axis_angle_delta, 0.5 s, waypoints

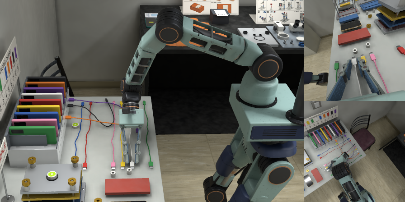R 488 67 25, 0 71 -70, 100 1 0, 23. Base. Camera 532 1285 1041, -8 -84 -53, -100 7 4

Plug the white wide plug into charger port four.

position: 0.0 0.0 -0.4; rotation: -0.51 0.29 -0.81 0.6; gripper: 0.1
